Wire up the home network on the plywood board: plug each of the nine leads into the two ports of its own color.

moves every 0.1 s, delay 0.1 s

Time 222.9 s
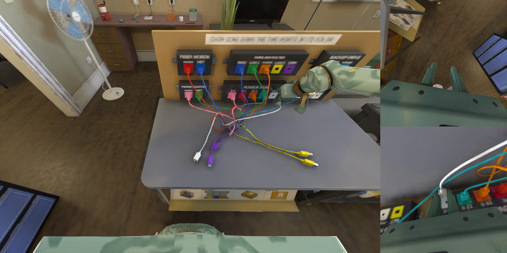C551 R605600374500587550400499501016e622529281 L389562282493598520406500466034e368525205 E500551

R501500515
R500500515
R500500517503500499500
R502501520504500499500
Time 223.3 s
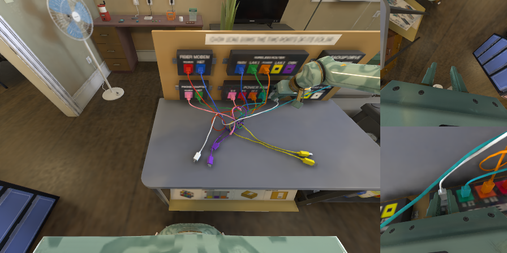C551 R605600380500587549400499501016e618530285 L389562282493598520406500466034e368525206 E500551

R502500516504500499500
hold
hold
R502500504501500500500
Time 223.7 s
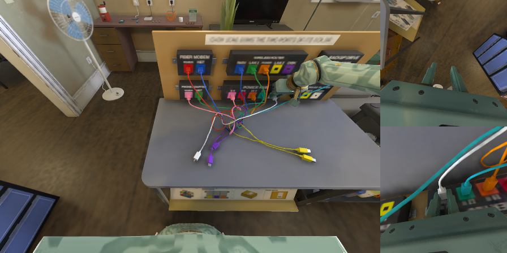C551 R605600383500586551400500501016e617531288 L389562282493598520406500466034e368526206 E500551

R502500498500500500500
R501500497
hold
R500500499499499500500
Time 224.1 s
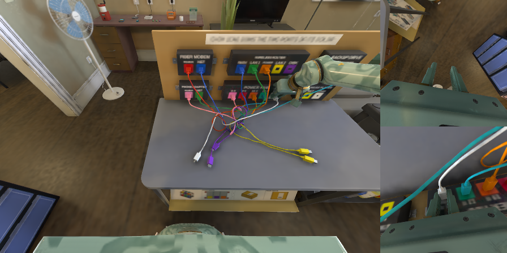C551 R605600381500586550400500501016e618530285 L389562282493598519406500466034e368525205 E500551

hold
hold
R501500498500500500518
hold
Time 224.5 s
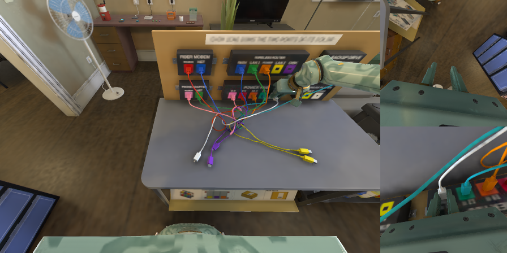C551 R605600381500587550400500501016e618531286 L389562282493598520406500466034e368525205 E500551

hold
hold
R499499500
hold
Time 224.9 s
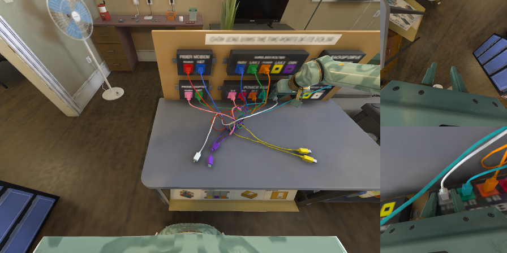C551 R605600381500587550400500501034e618531285 L389562282493598520406500466034e368525205 E500551

hold
hold
R499492497502500500500
R497485494504501499500
R492484492506501499500e509488488
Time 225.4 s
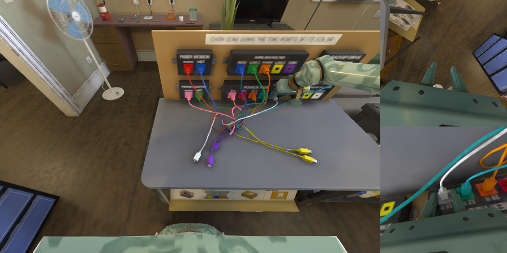C551 R604598380500586552400500501034e620529283 L389562282493598519406500466034e368525205 E500551

R487486493509501500500e509490488
R483491495510501500500
R481497497509500500500
R481504500506500500500
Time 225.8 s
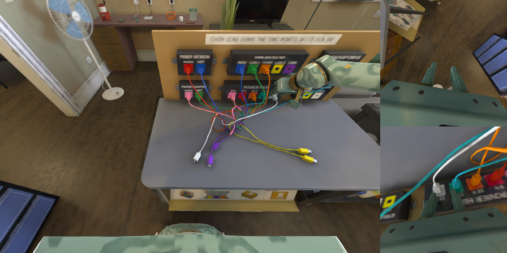C551 R599593378502579561400501502034e622526280 L389562282493598520406500466034e368525205 E500551

R483510503503500501500
R488513505
R494512505501500500500
R499509504
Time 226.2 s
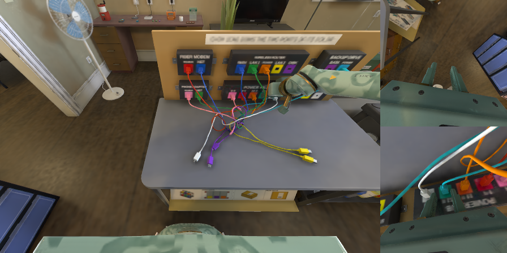C551 R592597379501576565400500502034e621528282 L389562282493598520406500466034e368525205 E500551

R500506502
R500502501
hold
hold
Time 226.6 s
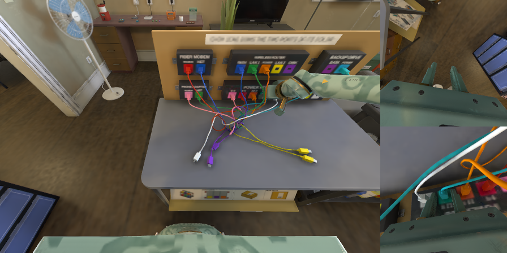C551 R592600380501575566400500502034e620530284 L389562282493598520406500466034e368525205 E500551

R500500500500500500466
hold
hold
hold
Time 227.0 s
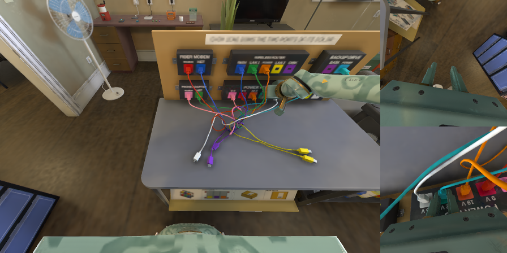C551 R592600380501575566400500502016e620530284 L389562282493598520406500466034e368525205 E500551

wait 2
R501500501499500499500
R500499504498500499500
R500500511500501499500
R501500517503501499500
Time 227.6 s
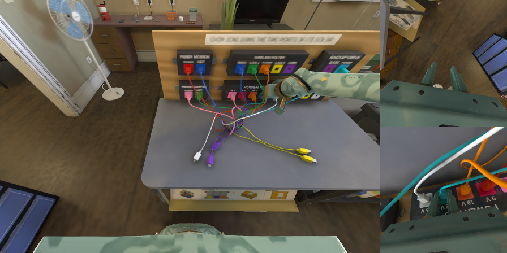C551 R592600382502577564400501502017e618530286 L389562282493598520406500466034e368525206 E500551

R501500516
R502500514503500500500
hold
hold
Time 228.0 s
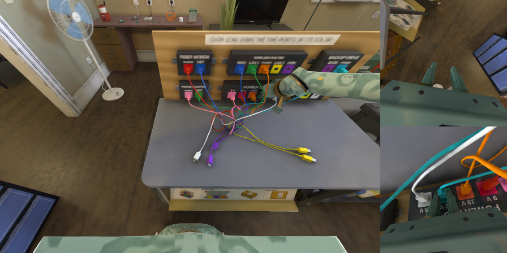C551 R592600383502576565400501502016e618531287 L389562282493598520406500466034e368526206 E500551

R502500505500501500500
R501500499499501500500
R501500498499501500500
R500500499
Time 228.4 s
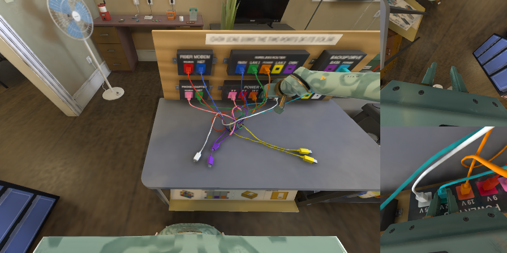C551 R592600381502576564400501502016e618530285 L389562282493598519406500466034e368525205 E500551

hold
hold
R500500499500500500518
hold
